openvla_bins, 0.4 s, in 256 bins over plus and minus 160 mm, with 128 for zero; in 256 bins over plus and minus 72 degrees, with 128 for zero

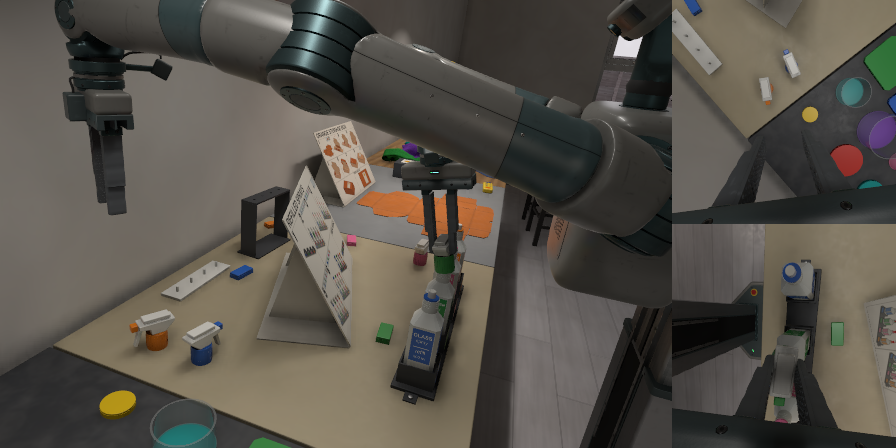R 209 43 886, 13 95 27, -89 -1 46, 27. L -342 -36 692, -9 93 36, 63 33 -71, 49. Base. Camera 563, 9 -93 -36

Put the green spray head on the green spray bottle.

132 131 128 133 123 141 34 128 128 128 128 128 128 97 128 128 128
